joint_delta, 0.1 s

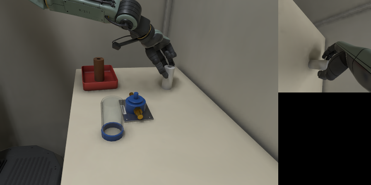R joints 10 19 62 38 -42 -103, 732 -36 75, 51 -28 -81, 49 87 0, 53, tips 20 20 149, 31 91 150, 8 91 150, -13 48 80. Torso joints 825. Camera 501 -678 346, 17 85 -49, 99 -16 7

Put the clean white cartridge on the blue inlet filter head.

R500507481506510492492t500504500i500494500m500495500r500500500
